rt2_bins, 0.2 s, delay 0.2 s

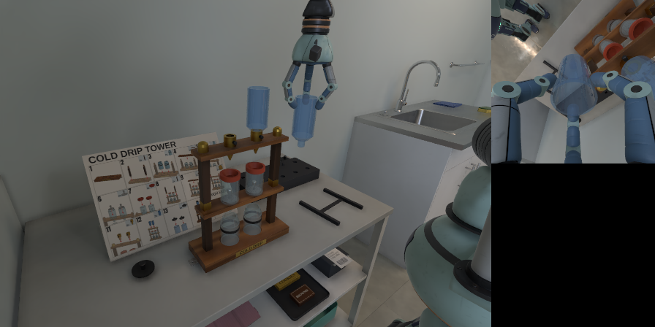R 347 209 433, 1 -1 -100, 96 27 0, 50, tips 0 -32 146, 29 17 146, -29 17 146. Base. Camera -106 705 568, 74 -52 -42, -57 -82 3

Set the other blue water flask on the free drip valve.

0 131 162 143 128 128 128 193 128 128 128 128 128 128 128 128 128 128 128 128
